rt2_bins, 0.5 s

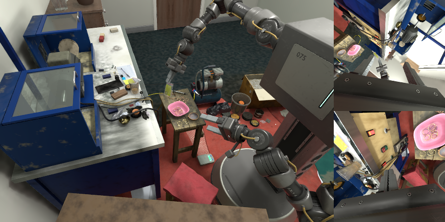R 416 -547 758, 55 19 -82, -84 11 -54, 2. L 412 -105 857, 48 -83 -29, 45 -6 89, 81. Camera 744 327 1456, -24 -66 -72, -94 34 0

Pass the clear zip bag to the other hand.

0 140 218 109 147 135 129 255 130 103 99 130 192 155 88
